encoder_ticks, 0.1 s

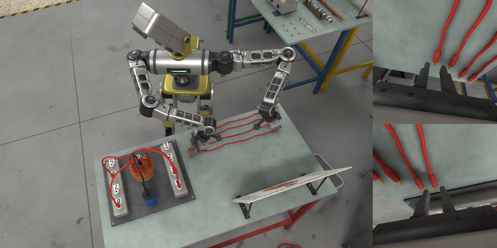R joints 90 -18 -108 68 -94 96 -26, 401 81 51, 16 -40 -91, 93 37 0, 24. L joints 85 102 -104 125 -118 92 -42, 232 505 53, -15 39 -91, -93 -37 0, 24. Torso joints 374. Base. Camera 1050 191 1275, -55 -11 -83, -9 99 -7
3068,1840,819,2823,975,3141,1758,24,3010,3213,864,3470,710,3092,1569,24,374,0,0,2048

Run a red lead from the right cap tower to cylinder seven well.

3044,1832,800,2806,961,3122,1757,24,2984,3197,837,3457,687,3049,1593,24,374,0,0,2048
